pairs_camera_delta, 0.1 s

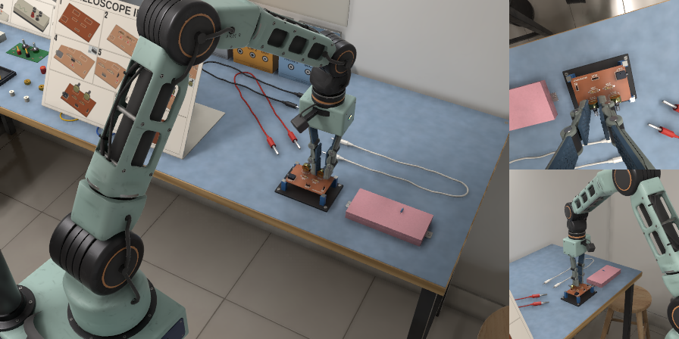R 143 -6 1325, 1 72 69, -87 -33 36, 15. Base. Camera 1752, -1 -72 -69

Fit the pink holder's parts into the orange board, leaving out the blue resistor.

position x=+0 y=-1 z=-1 grip=+15 | base forward=+0 left=+0 turn_left=+0.0
